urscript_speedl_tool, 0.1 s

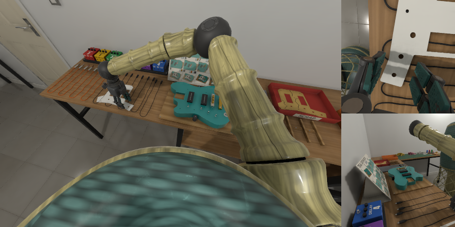R -297 595 507, 3 100 -2, 44 0 90, 58. Base. Head 7 55. Camera 636, 0 82 57, 100 0 0

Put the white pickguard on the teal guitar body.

speedl(in_tool([0.001, 0.002, 0.054, 0.00, 0.00, 0.00]), a=5)
rq_move(120)
set_base([0.000, 0.000, 0.00])
set_head([0.00, 0.00])
